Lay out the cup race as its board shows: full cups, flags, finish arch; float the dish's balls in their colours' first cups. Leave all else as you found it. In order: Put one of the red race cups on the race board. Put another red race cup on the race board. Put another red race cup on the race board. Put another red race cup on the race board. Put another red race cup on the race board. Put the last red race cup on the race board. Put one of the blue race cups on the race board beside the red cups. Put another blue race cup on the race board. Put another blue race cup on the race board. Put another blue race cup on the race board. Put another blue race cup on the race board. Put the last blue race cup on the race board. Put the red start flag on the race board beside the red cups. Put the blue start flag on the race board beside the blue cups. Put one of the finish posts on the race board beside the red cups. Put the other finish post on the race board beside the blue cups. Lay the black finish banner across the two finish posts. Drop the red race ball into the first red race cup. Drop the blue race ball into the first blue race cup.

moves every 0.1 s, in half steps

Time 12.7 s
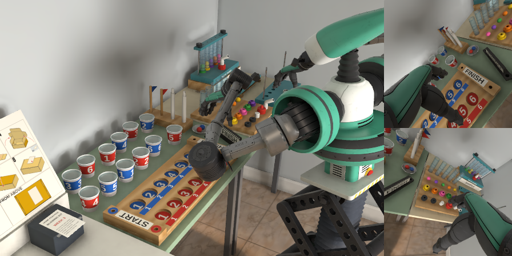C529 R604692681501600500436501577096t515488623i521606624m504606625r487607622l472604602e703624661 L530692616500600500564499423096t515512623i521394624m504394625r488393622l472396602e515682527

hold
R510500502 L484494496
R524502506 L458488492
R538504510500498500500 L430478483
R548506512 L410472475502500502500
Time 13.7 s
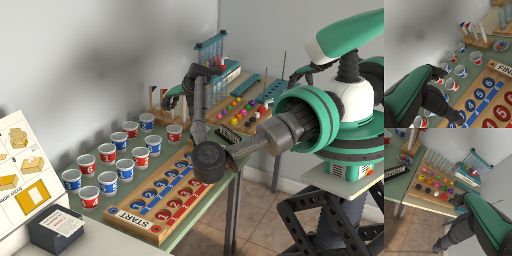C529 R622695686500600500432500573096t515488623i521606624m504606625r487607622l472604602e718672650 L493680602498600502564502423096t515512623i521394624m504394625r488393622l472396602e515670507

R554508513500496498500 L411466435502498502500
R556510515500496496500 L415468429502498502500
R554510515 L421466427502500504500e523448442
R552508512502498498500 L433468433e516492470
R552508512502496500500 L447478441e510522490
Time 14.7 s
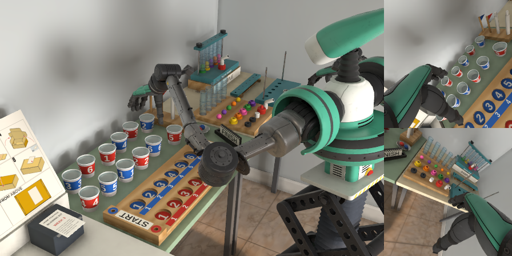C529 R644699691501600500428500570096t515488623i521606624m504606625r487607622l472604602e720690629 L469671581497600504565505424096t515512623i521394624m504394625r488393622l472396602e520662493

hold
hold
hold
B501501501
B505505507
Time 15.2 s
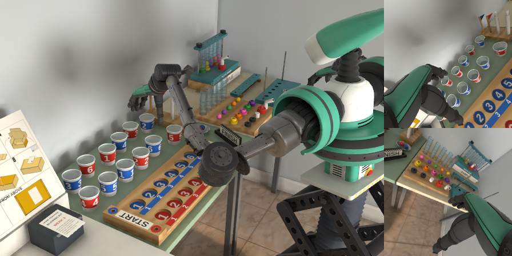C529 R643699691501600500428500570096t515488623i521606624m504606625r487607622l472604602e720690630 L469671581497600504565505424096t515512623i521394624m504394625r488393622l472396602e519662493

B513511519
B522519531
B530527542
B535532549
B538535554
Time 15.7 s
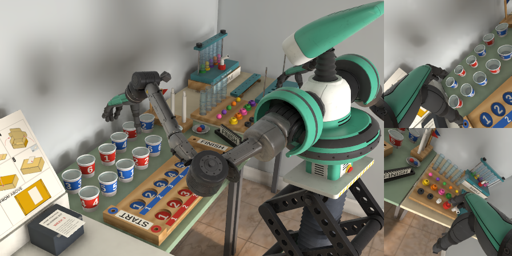C529 R605699693501600500419501559096t515488623i521606624m504606625r487607622l472604602e695690642 L448671560496600503575505434096t515512623i521394624m504394625r487393622l472396602e512662482

B539536556
B537535554
B533531549
B528525541
B522518530
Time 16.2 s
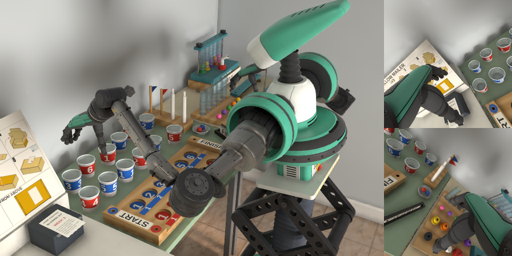C529 R558699688501600500410501544096t515488623i521606624m504606625r487607622l472604602e653690654 L426672529496600503586505448096t515512623i521394624m504394625r487393622l472396602e503662463

B513511518
hold
hold
hold
hold
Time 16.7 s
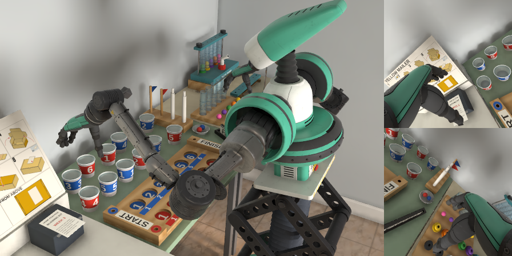C529 R554699687500600500409500542096t515488623i521606624m504606625r487607622l472604602e646690655 L426671526495600502587505450096t515512623i521394624m504394625r488393622l472396602e502662460

hold
hold
Re494510498
Re486520494
hold
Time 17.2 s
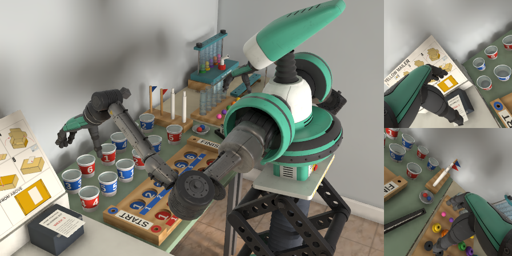C529 R553699687501600500409500542096t515488623i521606624m504606625r487607622l472604602e644692655 L425671526496600502587505450096t515512623i521394624m504394625r488393622l472396602e502662460

hold
hold
hold
hold
hold
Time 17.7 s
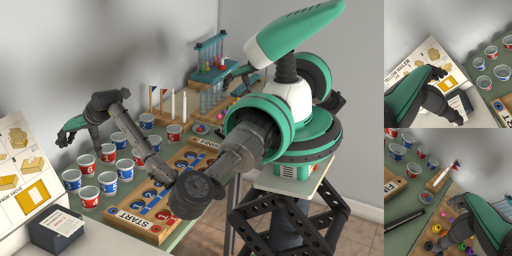C529 R553699687501600500409500542096t515488623i521606624m504606625r487607622l472604602e644693655 L425671526496600502587505450096t515512623i521394624m504394625r487393622l472396602e502662460

Rr500498500
Ri501500500m501500500r500475500l501490505
Ri502500500m502500500r501445484l504460505
Ri502500500r502441459l507438483
Rr502463446l506449456
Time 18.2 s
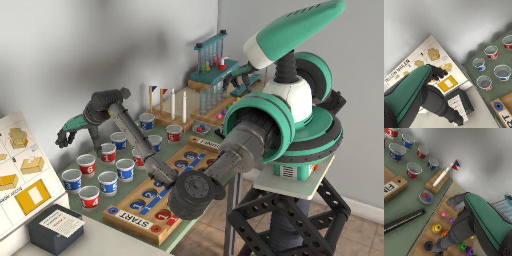C529 R553699687501600500409500542096t515488623i523605624m506606625r489545593l477549598e644693655 L425671526496600502587505450096t515512623i521394624m504394625r487393622l472396602e502662460

Rr501488463l503476456
Rr501499485l500498474
Rr501500496l500500494
R496500498t500503501i500494501m500497500l500501497
R474504490t500509501i500492501m500491500r500500499
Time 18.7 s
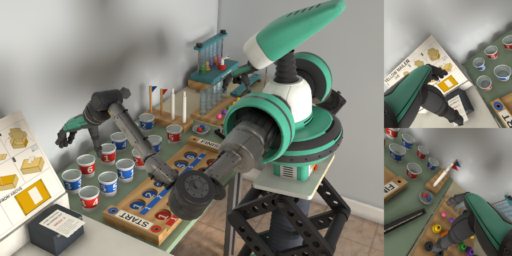C529 R552699687501600500409501542096t515489624i523602625m506605625r490540566l478539561e644693655 L425671526496600502587505450096t515512623i521394624m504394625r488393622l472396602e502662460

R446510479t500510501i501493501m500490500
R420514469t500504500i501496500m500495500
R404516463500502502500t500501500i500499500
R400516463t500506501i500496500m500497500r500500498l501500498e445448571
R404518467t500501500i500501500m501500500r500500499l501500499e433454563
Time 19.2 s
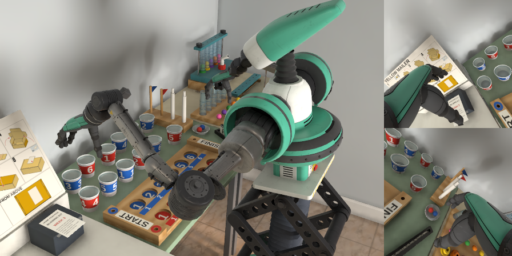C529 R530703679502600501410501543081t515499625i524595626m506596625r490540565l479539559e635682670 L425671526496600502587505450096t515512623i521394624m504394625r488393622l472396602e502662460

R410518473498502502500t500505500i500498500m500498500e418498539
R410516477498504504500t500498500i500501500r500500501e402538515
R402516475m500499500e390558499
R394516475500502502500
R390518477500504502500
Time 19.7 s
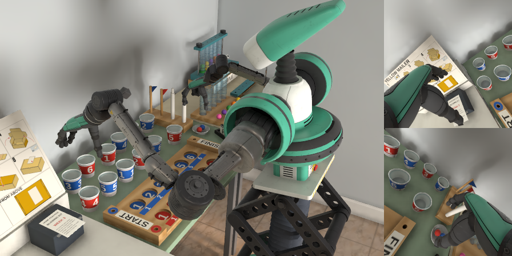C529 R505708673501600500411501546082t515498625i524596626m506595625r490540566l479539559e609689674 L425671526496600502587505450096t515512623i521394624m504394625r488393622l472396602e502662460

R388520479
R390520481500502502500
R390518485500502502500
R388518489500504502500
R388520491
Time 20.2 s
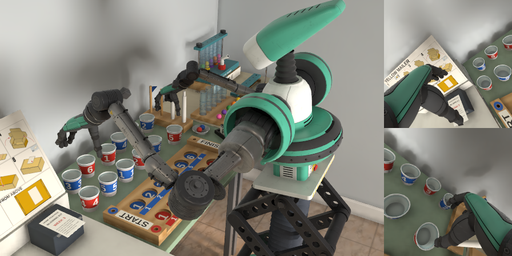C529 R476714669501600500412501548082t515498625i524596626m506595625r490540566l479539559e580694667 L425671526496600502587505450096t515512623i521394624m504394625r488393622l472396602e502662460

R388520493500502502500
R388520495500502502500
R388520497
R388520501500502502500
R398518501
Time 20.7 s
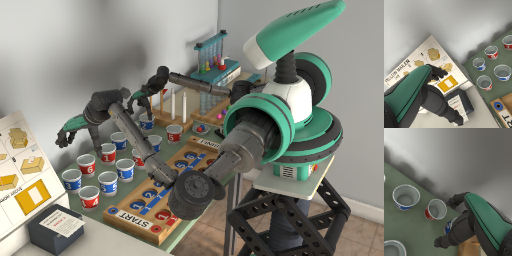C529 R448719670502600500413502550082t515498625i524596626m506595625r490540566l479539559e555686655 L425671526496600502587505450096t515512623i521394624m504394625r488393622l472396602e502662460

R418514501
R446510501
R474504500
hold
hold
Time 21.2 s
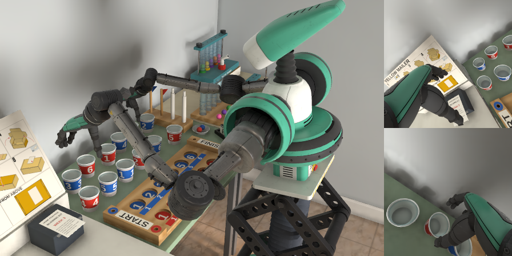C529 R438721670501600500413500550082t515498625i524596626m506595625r490540566l479539559e543677647 L425671526496600502587505450096t515512623i521394624m504394625r487393622l472396602e502662460

hold
hold
R502526504
R506550508500500502500
R506558506
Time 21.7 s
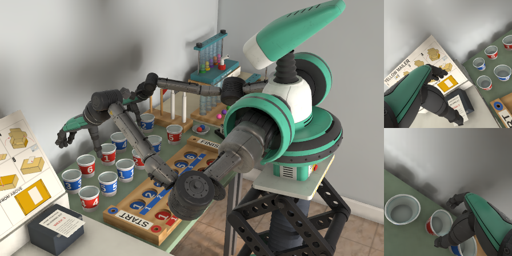C529 R439728671500600500413500550082t515498625i524596626m506595625r490540566l479539559e544679647 L425671526496600502587505450096t515512623i521394624m504394625r487393622l472396602e502662460

R502550504
R498536500
R500524498
R500510498
hold
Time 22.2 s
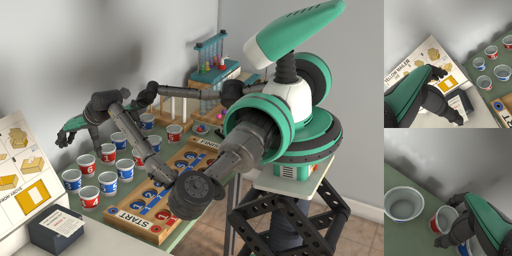C529 R439735672500600500413500550082t515498625i524596626m506595625r490540566l479539559e544681645 L425671526496600502587505450096t515512623i521394624m504394625r487393622l472396602e502662460

hold
hold
hold
hold
R502498500
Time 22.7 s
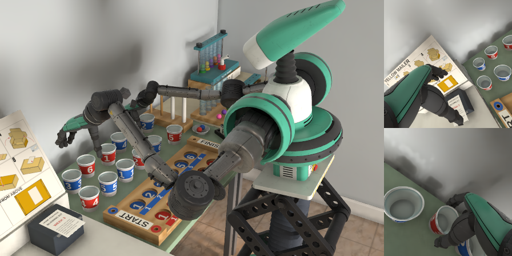C529 R439735672500600500413499550082t515498625i524596626m506595625r490540566l479539559e544681645 L425671526496600502587505450096t515512623i521394624m504394625r487393622l472396602e502662460

hold
hold
hold
Rt500504500i500495500m500494500
Rt500509500i500489500m500489500
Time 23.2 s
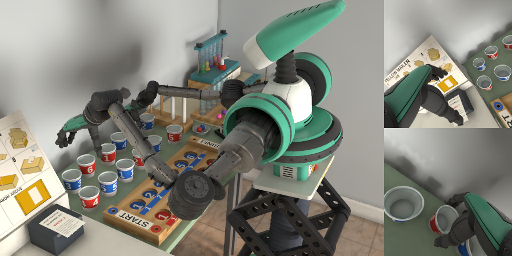C529 R439735672500600500413499550077t515500625i524593626m506592625r490540566l479539559e544681645 L425671526496600502587505450096t515512623i521394624m504394625r487393622l472396602e502662460

Rt500510500i500489500m500488500
Rt500509500i500489500m500488500
Rt500509500i500490500m500495500
Rt500497500i500495500m500502500
Rt500501500i500499500m500498500
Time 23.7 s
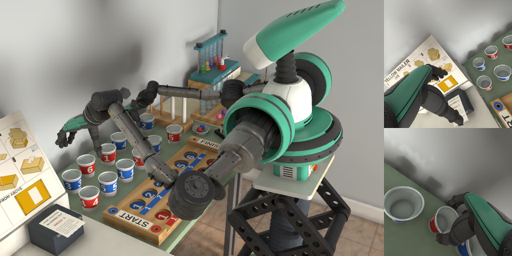C529 R439735672500600500413499550060t515506625i524581626m506583626r490540566l479539559e544681645 L425671526496600502587505450096t515512623i521394624m504394625r487393622l472396602e502662460

Rt500506499i499498499m500495499r500500498l500500499
Rt500511500i499496500m500493499r500500497l500500497
Ri499495500m500494499
R500490500t500511500i500494500m500493499r500500497l501500497
R500476500r500500497
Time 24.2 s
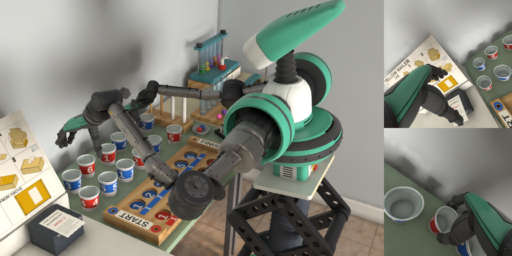C529 R439734672500600500413500550056t515509625i524579626m506580625r490540562l479539556e544681646 L425671526496600502587505450096t515512623i521394624m504394625r488393622l472396602e502662460

R502454496l501501498
R508434490500498500500r500500497l500500498
R514424480500496500500
R522426466500496500500t501510499i499495499m500494499r500501497l500500498e520504526
R532436450500494500500
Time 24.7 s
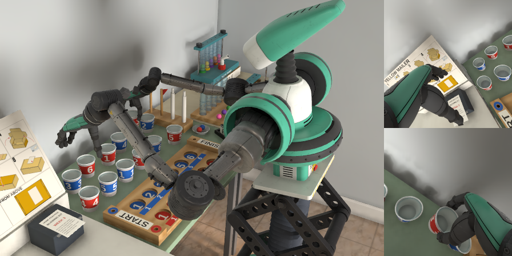C529 R442717666499600501412499548053t515511625i523578625m506578625r491540558l479540553e548682650 L425671526496600502587505450096t515512623i521394624m504394625r488393622l472396602e502662460

R543448434500494500500t501511499i500494499m500493499
R549464422498494498500r499501499l500501499
R551476416498492498500
R551488412500492498500
R553494413500492498500t500511499i499494499m500493498r500501499l500501499
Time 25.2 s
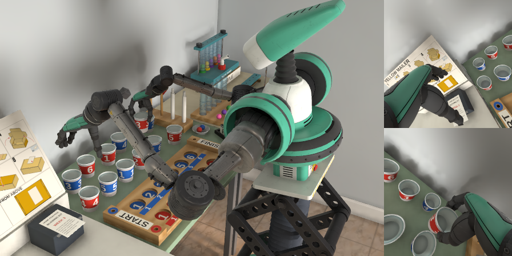C529 R455710645499600501409499542050t515511624i524577625m507577625r490541557l478541552e555689653 L425671526496600502587505450096t515512623i521394624m504394625r487393622l472396602e502662460

R553498411498492498500
R553500411498490498500
R551500410500490500500e516522492
R551500412500490500500
R553500413498492498500
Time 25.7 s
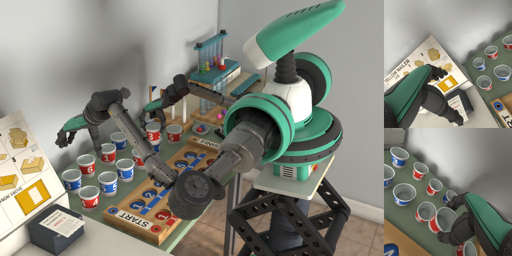C529 R468710621499600500406499534049t515512624i523576625m507576625r490542556l478542551e560696651 L425671526496600502587505450096t515512623i521394624m504394625r487393622l472396602e502662460

R553500411498492498500
R551498410500490498500e498506490
R551498410500490498500e492496498
R551498410500490500500e488488500
R551498410498490500500e480478504
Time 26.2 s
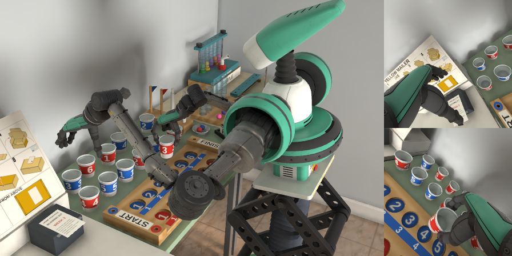C529 R482710598499600500403499526048t515512624i523575625m507576625r490542556l478542551e560698648 L425671526496600502587505450096t515512623i521394624m504394625r487393622l472396602e502662460

R551500410498492498500e470464508
R551506412498492498500e468472496
R549514414e476494476
R547526418500494498500e486512464
R541536430500494498500t500511499i500495500m499494499r500501500e494520466
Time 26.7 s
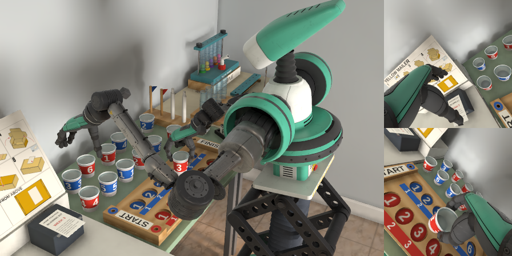C529 R495714575500600500402500520048t515513624i523575625m507575625r490542556l478542551e553694645 L425671526496600502587505450096t515512623i521394624m504394625r488393622l472396602e502662460

R530546448500494500500
R518548468
R508542484
R504528494
R502512500
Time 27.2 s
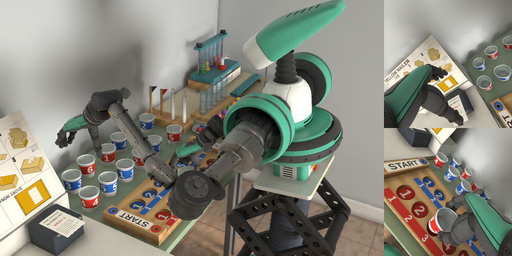C529 R499725569500600500402500518047t515513624i524575625m506575625r490543556l478542551e555699641 L425671526496600502587505450096t515512623i521394624m504394625r487393622l472396602e502662460

R500502500
hold
hold
R500510506498498502500
R500522512496498504500
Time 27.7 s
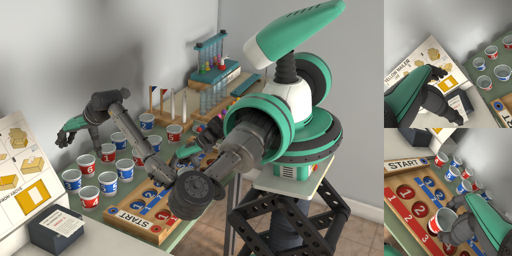C529 R498727570499600499402499518047t515513624i524575625m506575625r490543556l478542551e556699642 L425671526496600502587505450096t515512623i521394624m504394625r488393622l472396602e502662460

R500526512
R500522504
R500520500
R500518500
hold
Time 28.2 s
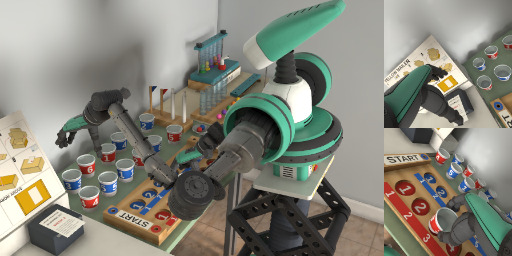C529 R498733571498600498402498517047t515513624i524575625m506575625r490543556l478542551e560701644 L425671526496600502587505450096t515512623i521394624m504394625r488393622l472396602e502662460

hold
R502500500
hold
hold
hold
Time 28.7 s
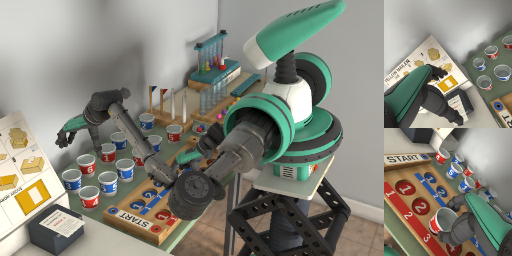C529 R498733571498600498402498517047t515513624i524575625m506575625r490543556l478542551e560701644 L425671526496600502587505450096t515512623i521394624m504394625r487393622l472396602e502662460

hold
Li501500500r500508501l500501501
Li502500500m501500500r500538496l502520507
Li502500500m502500500r502563471l505552498
Lr502553450l507562471
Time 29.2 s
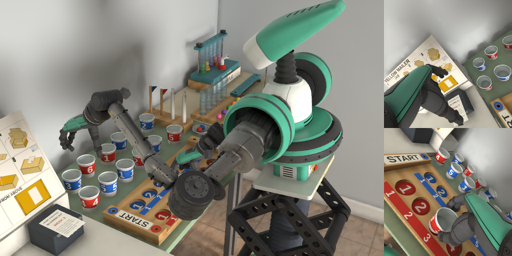C529 R498733571498600498402499517047t515513624i524575625m506575625r490543556l478542551e560701644 L425671526496600502587505450096t515512623i523395624m505394625r488448605l475435607e502662460

Lr502526452l505541452
Lr501504473
Ll500499483
hold
Rt501509500i500497500m500496500l500500501 Lt500495501i501508501m500506500r500500499l500499498
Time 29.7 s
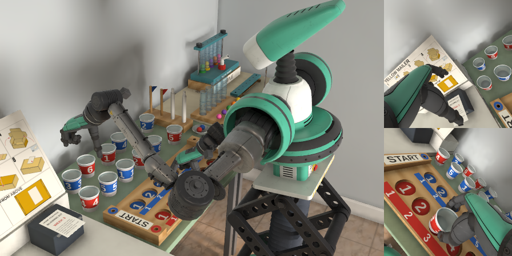C529 R498733571498600498402499517047t515513624i524575625m506575625r490543556l478542551e560701644 L425671526496600502587505450096t515512623i523395624m506394625r490460567l478461561e502662460

Rt500499501i500506501m500506501r500500503l501499503 Lt500489501m500511500
R500488502t500489500i500516500m500516500r500497505l501498507 L502506512t500492501i500507501m500505500
R500466502t500485500i500519500m500519500r500498505l500498505e486486502 L504518534t500495500i500503500m500505500
R500450510t500486499i500514499 L505534558t500496501i500503500r500500499l501500499e486494510
R502448524500502500500t500493499r500500502l500500502 L507548578t500499500i500501500m500502500r500500499l501500500e468540538
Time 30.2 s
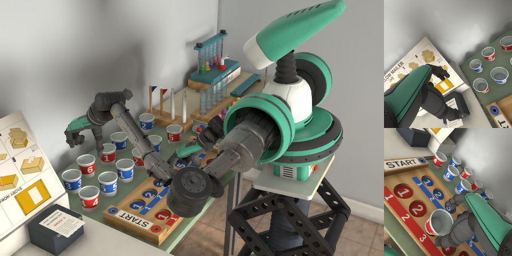C529 R498725572498600498402498518081t515499624i524595626m506594626r490541562l478539557e558699644 L426676534496600502587505450081t515501625i524405626m506404625r490460566l479460560e501660460

R504456552t500498500r500500502 L507556594500500498500m500501500r500499500
R505460580502504500500r500500502 L503558600r500500501
R509464600502506500500t500501500r500500502l501500501 L499558600
R511466606502506500500r500500502 L495558598498500498500
R513466608500506500500r500500502l500500501e557470573 L489558596
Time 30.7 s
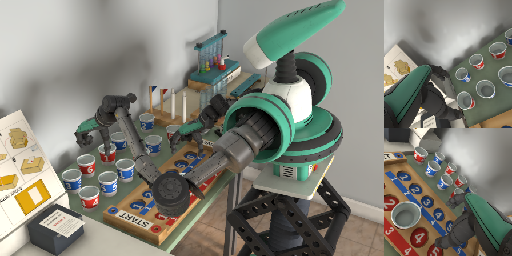C529 R500715595498600499403498522082t515499624i524595625m506595626r490541565l479539559e566695658 L426692560498600501587502450082t515502624i524404626m506404625r490460567l479460560e490676478

R513464606500506502500 L483560594
R515464606502508500500 L477560592500500500500
R517464604502508500500 L471560588
R517464604502508500500 L465560586500500500500
R519464604502508500500e574454547 L461560586500500498500
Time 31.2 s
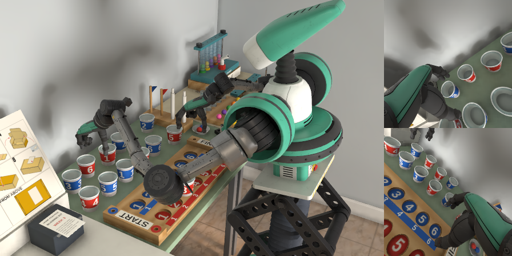C529 R504705623497600499404498529082t515499624i524595625m506595626r490541566l478539560e584686674 L419707584499600500587501450082t515502624i524404626m506404625r490460567l479460560e484685501

R521464604502508500500e576450541 L455558584
R521464604502510500500e578450533 L451558582
R523464602502510500500 L453554572
R525464602502508500500 L459544556500500502500
R527464602502508500500 L474530534
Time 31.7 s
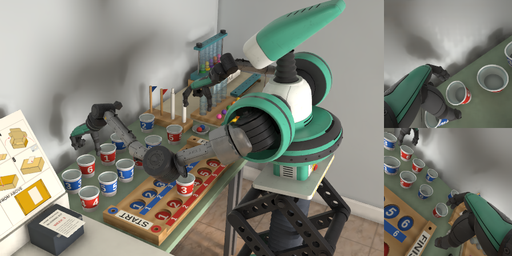C529 R510696651497600501407497537082t515499624i524595625m506595626r490541566l478539560e605672682 L408721604500600499586499450082t515502624i524404626m506404625r490460567l479460560e482683524

R529462600502510500500 L488512514
R529462600502510500500
R531462598502508500500
R531462600500508500500 L498500496
R533462600500508500500
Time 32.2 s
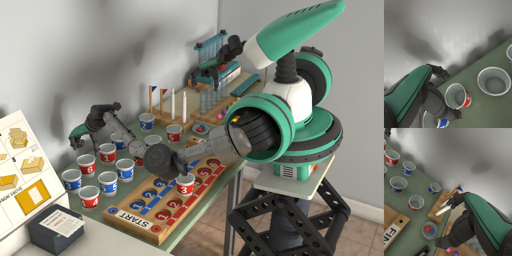C529 R519686678496600501410496544082t515499624i524595625m506595626r490541566l478539560e623658682 L407721604500600500587500450082t515502624i524404626m506404625r490460567l479460560e482683527

R535462600502508500500
R535462598502506500500
R537460596500506500500
R539462596500506500500
R535464588 L500500500
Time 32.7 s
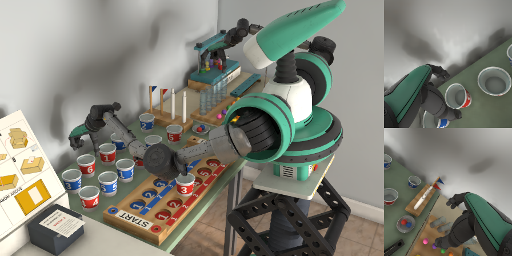C529 R529676704496600502413496549082t515499624i524595625m506595626r490541566l478539560e633647679 L407721604500600500587500450082t515502624i524404626m506404625r490460567l479460560e482683527

R529470572502504502500
R520480548
R510492520
R502498504
hold
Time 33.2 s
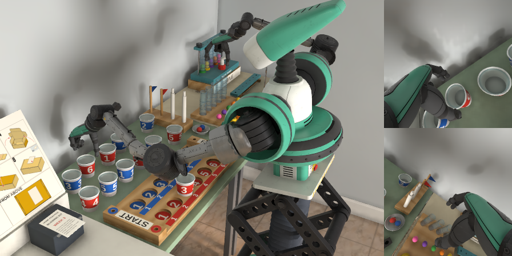C529 R532672713495600503414495551082t515499624i524595625m506595626r490541566l478539560e635645678 L407722604500600500587500450082t515502624i524404626m506404625r490460567l479460560e482683527

hold
hold
hold
L502498500
hold
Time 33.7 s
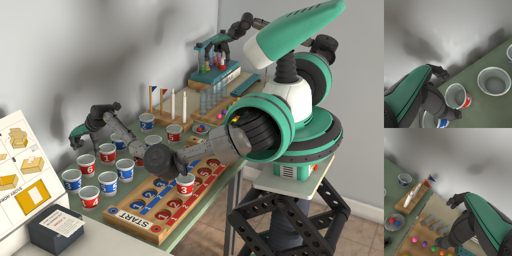C529 R532672713495600503414495551082t515499624i524595625m506595626r490541566l478539560e635645678 L407721604500600500587500450082t515502624i524404626m506404625r490460567l479460560e482683527

hold
hold
L496518496500498498500
L492536494
L496546496
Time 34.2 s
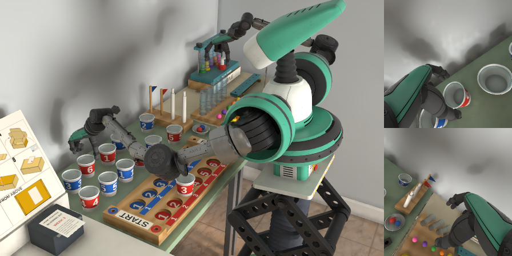C529 R532672713495600503414495551082t515499624i524595625m506595626r490541566l478539560e635645678 L406726604501600500587499451082t515502624i524404626m506404625r490460567l479460560e482684527

L498546500
L500538500
L502522500
L502510500
hold
